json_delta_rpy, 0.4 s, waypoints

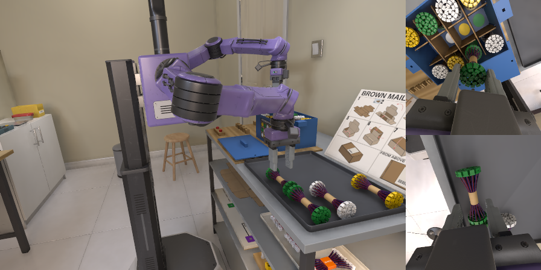R 364 -369 83, 0 0 -100, 100 -1 0, 44. L 549 -5 244, -3 -3 -100, -66 -75 4, 46. Base. Camera -6 -997 407, 18 94 -29, 97 -21 -7

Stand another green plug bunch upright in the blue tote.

{"right": {"position": {"x": 0.0, "y": -0.4, "z": -18.2}}, "left": {"position": {"x": -0.9, "y": -0.3, "z": -57.2}, "grip": 0.38}}
